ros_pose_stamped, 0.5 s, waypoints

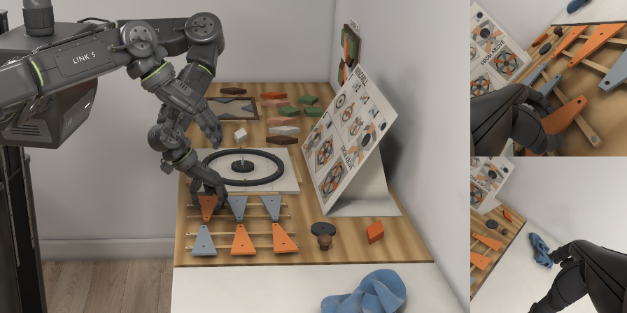R 451 -279 321, 0 0 -100, 100 0 0, 81, tips 13 -10 103, 18 89 104, 3 90 105, -11 90 102, -24 88 86. L 424 21 19, 0 0 -100, -99 -15 0, 31, tips 13 -18 104, 20 -59 105, 5 -62 105, -8 -34 54, -18 -33 49. Base. Camera 693 -1381 787, -13 90 -41, 99 15 1
right_pose: {position: {x: 0.4510, y: -0.2792, z: 0.3206}, orientation: {x: -0.707, y: -0.707, z: -0.001, w: 0.001}}
right_gripper: {position: 0.0806}
right_thumb: {thumb_x: 0.0126, thumb_y: -0.0104, thumb_z: 0.1033}
right_index: {index_x: 0.0177, index_y: 0.0890, index_z: 0.1043}
right_middle: {middle_x: 0.0033, middle_y: 0.0896, middle_z: 0.1053}
right_ring: {ring_x: -0.0105, ring_y: 0.0899, ring_z: 0.1022}
right_little: {little_x: -0.0237, little_y: 0.0878, little_z: 0.0858}
left_pose: {position: {x: 0.4243, y: 0.0206, z: 0.0191}, orientation: {x: 0.757, y: -0.653, z: 0.003, w: 0.000}}
left_gripper: {position: 0.0306}
left_thumb: {thumb_x: 0.0128, thumb_y: -0.0175, thumb_z: 0.1040}
left_index: {index_x: 0.0196, index_y: -0.0595, index_z: 0.1051}
left_middle: {middle_x: 0.0054, middle_y: -0.0621, middle_z: 0.1050}
left_ring: {ring_x: -0.0084, ring_y: -0.0342, ring_z: 0.0538}
left_little: {little_x: -0.0180, little_y: -0.0331, little_z: 0.0485}
base: {forward: 0.0000, left: 0.0000, turn_left: 0.000}

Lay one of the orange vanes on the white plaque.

right_pose: {position: {x: 0.4509, y: -0.2794, z: 0.3206}, orientation: {x: -0.707, y: -0.707, z: 0.000, w: 0.000}}
right_thumb: {thumb_x: 0.0125, thumb_y: -0.0103, thumb_z: 0.1033}
left_pose: {position: {x: 0.4321, y: 0.0416, z: 0.0659}, orientation: {x: 0.733, y: -0.681, z: 0.003, w: 0.000}}
left_gripper: {position: 0.0155}
left_thumb: {thumb_x: 0.0137, thumb_y: -0.0305, thumb_z: 0.1007}
left_index: {index_x: 0.0195, index_y: -0.0525, index_z: 0.1033}
left_middle: {middle_x: 0.0051, middle_y: -0.0550, middle_z: 0.1030}
left_ring: {ring_x: -0.0084, ring_y: -0.0342, ring_z: 0.0509}
left_little: {little_x: -0.0176, little_y: -0.0331, little_z: 0.0460}
